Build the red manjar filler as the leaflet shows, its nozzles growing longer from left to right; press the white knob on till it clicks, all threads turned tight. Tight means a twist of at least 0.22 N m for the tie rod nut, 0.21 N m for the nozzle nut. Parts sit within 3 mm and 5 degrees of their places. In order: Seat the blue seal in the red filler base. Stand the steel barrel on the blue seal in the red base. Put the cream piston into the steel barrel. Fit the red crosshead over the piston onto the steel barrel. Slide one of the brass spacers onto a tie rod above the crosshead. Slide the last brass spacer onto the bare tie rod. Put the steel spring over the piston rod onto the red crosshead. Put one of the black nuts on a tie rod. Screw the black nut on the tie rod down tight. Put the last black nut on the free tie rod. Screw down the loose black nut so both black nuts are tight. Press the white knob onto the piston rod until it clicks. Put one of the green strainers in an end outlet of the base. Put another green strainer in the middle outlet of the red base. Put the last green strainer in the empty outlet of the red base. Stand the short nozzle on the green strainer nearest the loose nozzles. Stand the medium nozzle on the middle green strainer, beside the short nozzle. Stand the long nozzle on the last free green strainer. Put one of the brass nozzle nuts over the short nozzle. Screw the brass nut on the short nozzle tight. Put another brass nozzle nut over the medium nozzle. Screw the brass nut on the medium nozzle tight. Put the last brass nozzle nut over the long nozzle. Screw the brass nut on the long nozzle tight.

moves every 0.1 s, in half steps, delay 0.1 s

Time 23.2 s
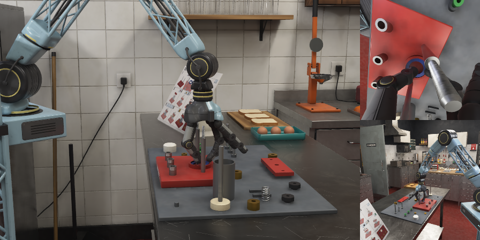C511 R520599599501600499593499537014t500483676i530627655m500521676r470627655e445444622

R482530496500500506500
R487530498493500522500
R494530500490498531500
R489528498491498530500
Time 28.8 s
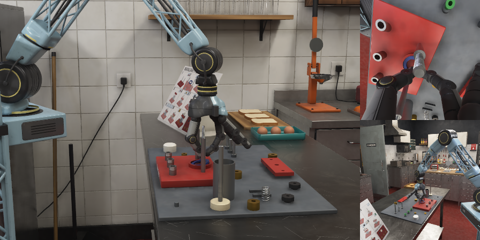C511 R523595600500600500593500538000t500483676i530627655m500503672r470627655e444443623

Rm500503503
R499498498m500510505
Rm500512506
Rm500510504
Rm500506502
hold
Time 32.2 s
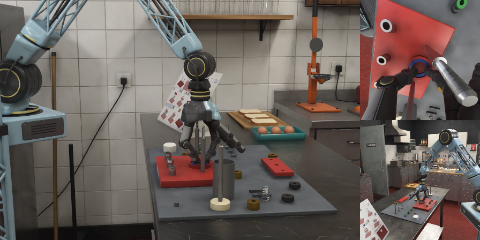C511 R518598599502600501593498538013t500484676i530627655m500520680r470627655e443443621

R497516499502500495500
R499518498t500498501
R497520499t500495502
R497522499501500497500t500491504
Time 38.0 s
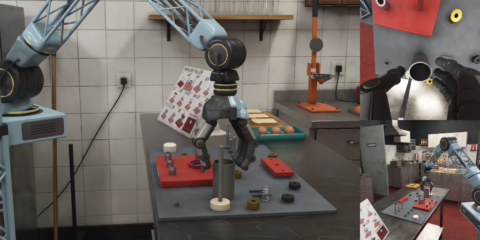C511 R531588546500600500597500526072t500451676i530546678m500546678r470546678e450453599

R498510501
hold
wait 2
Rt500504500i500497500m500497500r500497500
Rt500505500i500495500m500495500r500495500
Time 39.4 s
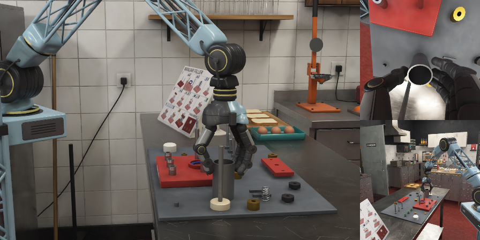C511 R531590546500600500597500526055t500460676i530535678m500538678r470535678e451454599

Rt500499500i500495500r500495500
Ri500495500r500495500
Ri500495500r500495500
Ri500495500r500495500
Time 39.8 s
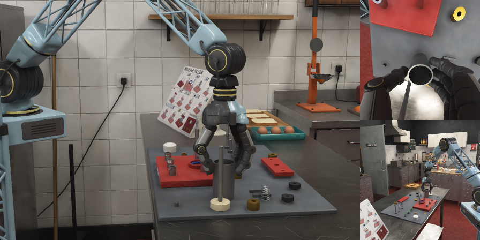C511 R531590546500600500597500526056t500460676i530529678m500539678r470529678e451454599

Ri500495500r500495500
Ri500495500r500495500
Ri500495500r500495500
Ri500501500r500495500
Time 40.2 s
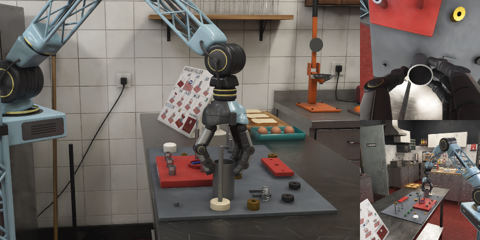C511 R531590546500600500597500526056t500460676i530525678m500539678r470524678e451454599

Ri500501500r500499500
Rt500508499i500496499m500496500r500498499
Rt500515497i500492498m500492499r500494498
Rt500521495i500489497m500490498r500491497
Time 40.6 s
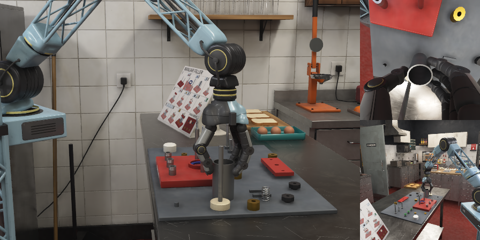C511 R531590546500600500597500526054t500461676i530524678m500538678r470522678e451454599

R500492500r500491497
R500482500t500520495i500488497m500489498r500490497
R500460500
R500436500
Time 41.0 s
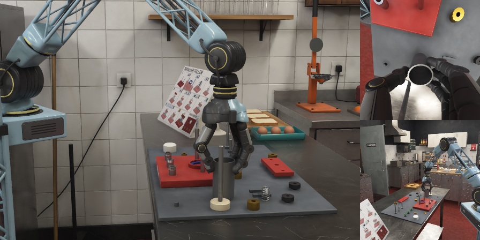C511 R531588546500600500597500526051t500463676i530523678m500537678r470521678e451454599

R499414504
R496400512
R493398528
R488404544
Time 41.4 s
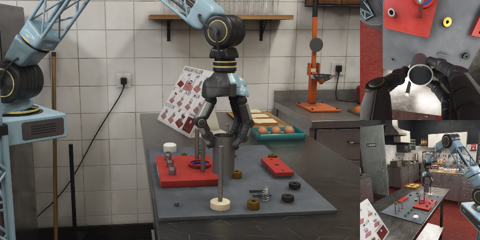C511 R530570548500600499597500526051t500463676i530523678m500537678r470521678e444447602

R484416563
R480430577
R477442586
R476446591501502502500
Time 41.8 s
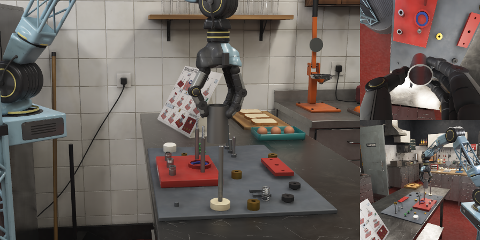C511 R527553562501600499597500526051t500463676i530523678m500537678r470521678e434438611

R475448593
R475450593
R477456593
R476468595
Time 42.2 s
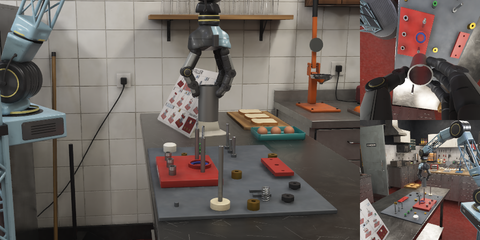C511 R522543582500600499597500525051t500463676i530523678m500537678r470521678e423431620

R478500584503502501500
R484540565
R492570537
R497584516
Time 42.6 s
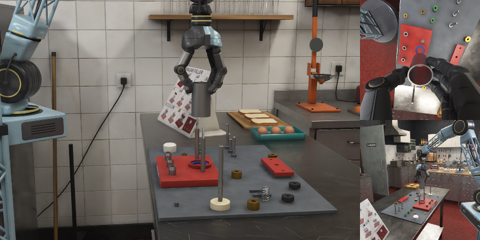C511 R518546598500600500597500524051t500463676i530523678m500537678r470521678e416427625

R498586505
R498588501
R499584498
R499582498
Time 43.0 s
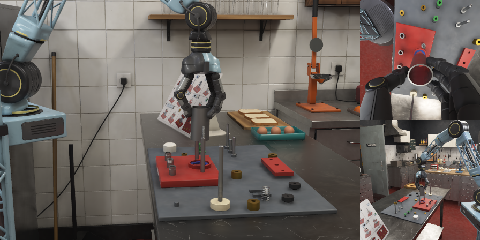C511 R517565599499600500597501524051t500463676i530523679m500537678r470521678e424431625

R500566500
R501546502
R500524500
hold
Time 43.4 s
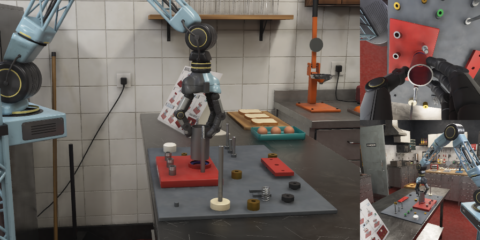C511 R517578599499600500597501524051t500463676i530523679m500537678r470521678e432435624

hold
hold
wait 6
R498504501
R498510501
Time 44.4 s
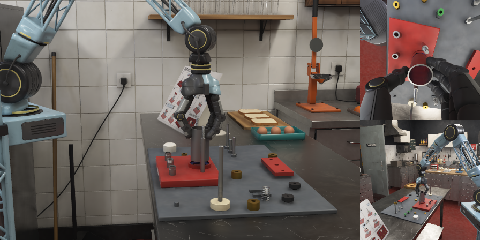C511 R517579599500600500597500524051t500463676i530523679m500537678r470521678e432435624

R500510500
R500506500
R500504500
R498504501
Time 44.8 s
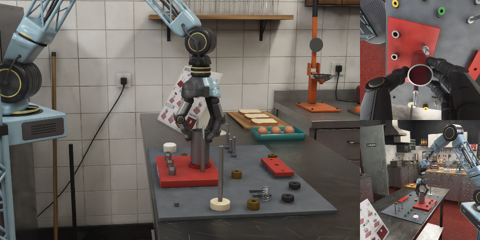C511 R517581599500600500597500524051t500463676i530523679m500537678r470521678e433436624

R500504500
R500506500
R500508500
R498508501i500488496
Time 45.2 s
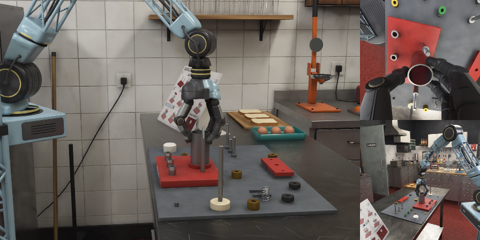C511 R517582599500600500597500524051t500463676i530523679m500537678r470521678e434437624

hold
hold
R500506500t500514496i500491497m500492498r500493498
Rt500505499i500497499m500497499r500498499
Rt500499500i500501500m500501500r500501500
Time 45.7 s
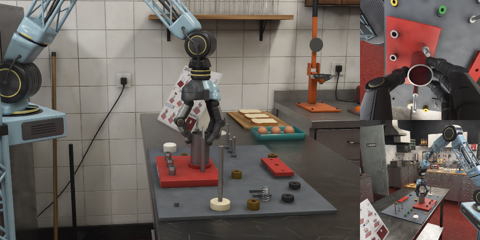C511 R518583599500600500597500524052t500462676i530523678m500537678r470521678e435437624

hold
Ri500501500m500501500r500501500
Rt500499500i500501500m500501500r500501500
Rt500497500i500503500m500503500r500503500
Rt500493500i500509500m500507500r500510500
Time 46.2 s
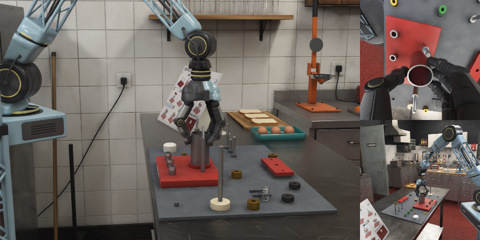C511 R518583599500600500597500524055t500460676i530525678m500539678r470523678e435437624

Rt500489500i500517499m500509500r500519500
Rt500489500i500520499m500511500r500522500
Rr500516500
Rt500497500i500508500m500503500r500508500
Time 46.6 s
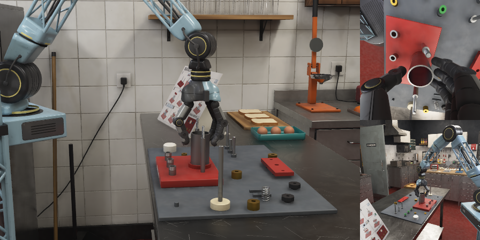C511 R517584599500600500597500524072t500452676i530539678m500547678r470539678e435437624

Rt500501500i500502500
Rm500498500
R498498501t500502500m500497500
R498488501t500502500m500497500
R500476500m500497500
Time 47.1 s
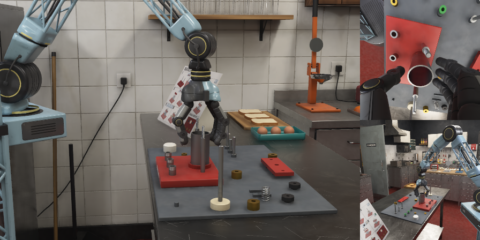C511 R517583599500600500597500524077t500450676i530547678m500550678r470546678e435437624

R500458500
R500446500
R500452500
R500466500
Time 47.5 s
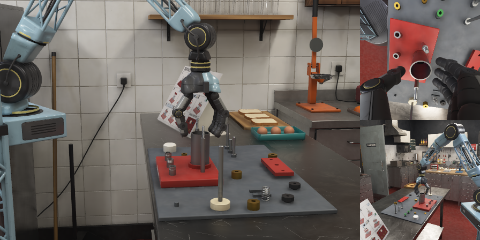C511 R517575599500600500597500524073t500451676i530547678m500547678r470546678e430434624

R500486500
hold
R500500500
hold
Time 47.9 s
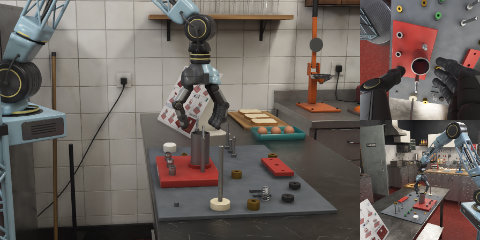C511 R517571599500600500597500524073t500451676i530547678m500547678r470546678e428433625

Ri500501500r500501500
Rt500494502i500512502m500506502r500511501
Rt500479504i500535501m500520503r500532501
Rt500465503i500558492m500534502r500553495
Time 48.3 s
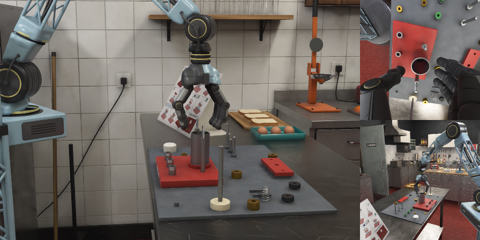C511 R517571599500600500597500524078t500448677i530553679m500550679r470552679e428433625

Rt500463499i500554486m500536498r500558485
Ri500539482m500525497r500543482
Rt500485496i500517489r500520488
Ri500514489r500514489
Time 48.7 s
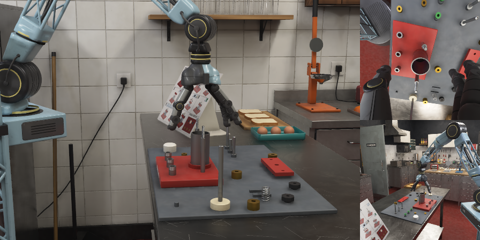C511 R517571599500600500597500524152t500411678i530613666m500588679r470614666e428433625

Rt500498499i500510492r500509492
R500498500t500501500m500498500
R500486500t500505500m500495500
R501474496t500508500m500492500
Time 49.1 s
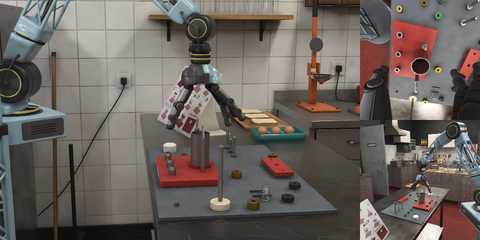C511 R517571599500600500597500524152t500408677i530624657m500589679r470624657e428433625

R502462476t500510499m500490499
R506458449t500509499m500490499
R512466420500502500500t500508499m500490499
R514480400t500507500m500490500
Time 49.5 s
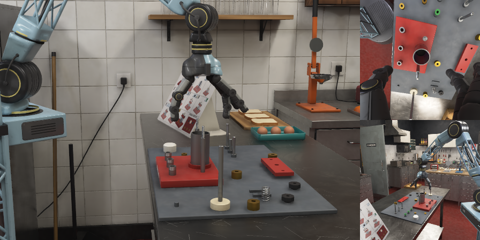C511 R518563591500600500597500524134t500420676i530624657m500577678r470624657e425432623

R515488391500502500500t500507500m500489500
R515488391500502500500t500507499m500489500
R516486393t500507499m500489500
R516486393497504499500t500507499m500489500
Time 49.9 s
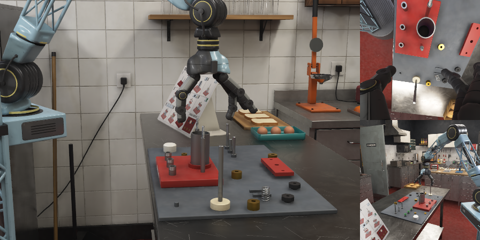C511 R521560569500600501597500523113t500428676i530624657m500564678r470624657e430435615

R513486392t500508500m500488500
R513486392t500509500m500488500
R514488394500502500500t500509500m500488500
R515492397500504500500t500509500m500488500
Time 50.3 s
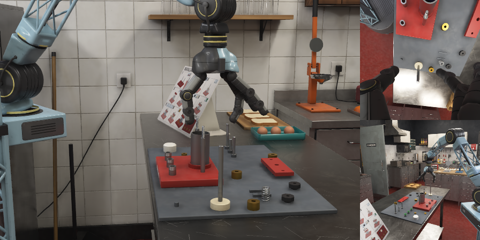C511 R525557545500600500598500521091t500436676i530624657m500550678r470624657e436440606

R513510415t500509500m500488500
R508530438t500510500m500488500
R506538468t500510500m500488500
R503532490t500510500m500488500
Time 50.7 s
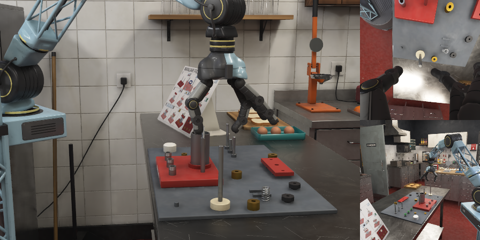C511 R527560529499600501598500519067t500446676i530624657m500536678r470624657e442447596

R501516502t500511500m500489500
Rt500511500m500495500
R498500501t500512500m500496500
Rt500512500
